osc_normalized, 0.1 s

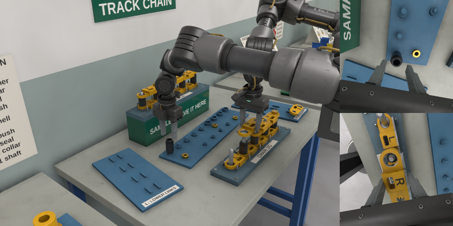R 398 -8 138, 0 0 -100, 100 -3 0, 50. L 644 171 105, 0 0 -100, -100 3 0, 44. Base. Camera -21 951 667, 58 -70 -42, -78 -63 -4

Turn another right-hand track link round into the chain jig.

[0.000, 0.000, 0.000, 0.000, 0.000, 0.000, 0.28, 0.000, 0.000, 0.000, 0.000, 0.000, 0.000, 0.19, 0.000, 0.000, 0.000]
